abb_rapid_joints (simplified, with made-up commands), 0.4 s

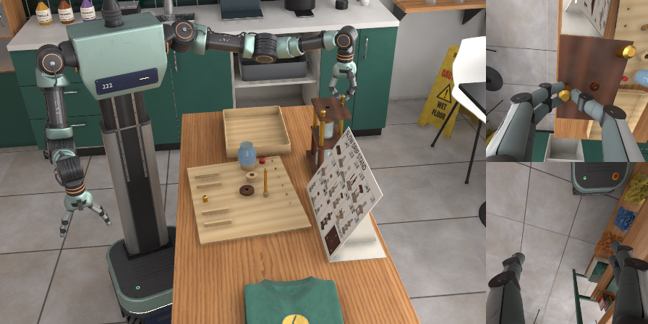R joints 10 8 104 9 -114 -88, 457 -274 116, 0 0 -100, 0 100 0, 126, tips 0 -75 146, 12 74 147, -12 74 147. L joints 41 68 47 47 -107 30, 391 757 324, 0 1 -100, -31 -95 0, 7, tips 0 13 144, 12 -12 145, -12 -11 146. Torso joints 809. Base. Camera 1903 -296 1230, -77 32 -55, 41 91 -4
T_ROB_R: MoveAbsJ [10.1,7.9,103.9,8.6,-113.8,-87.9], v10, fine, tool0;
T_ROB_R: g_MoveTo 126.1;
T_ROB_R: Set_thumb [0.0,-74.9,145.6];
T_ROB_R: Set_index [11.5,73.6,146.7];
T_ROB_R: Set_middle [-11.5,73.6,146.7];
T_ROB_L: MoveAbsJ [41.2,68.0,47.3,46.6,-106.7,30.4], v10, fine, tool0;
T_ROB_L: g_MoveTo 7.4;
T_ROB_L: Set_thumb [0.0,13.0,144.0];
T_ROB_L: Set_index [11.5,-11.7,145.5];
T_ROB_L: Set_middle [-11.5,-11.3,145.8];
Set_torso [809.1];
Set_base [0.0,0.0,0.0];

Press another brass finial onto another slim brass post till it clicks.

T_ROB_L: MoveAbsJ [39.8,67.9,47.1,47.4,-105.5,30.6], v30, fine, tool0;
T_ROB_L: g_MoveTo 0.0;
T_ROB_L: Set_thumb [0.0,-1.8,137.2];
T_ROB_L: Set_index [11.5,1.1,139.7];
T_ROB_L: Set_middle [-11.5,1.1,140.8];
Set_base [-0.1,0.0,0.0];
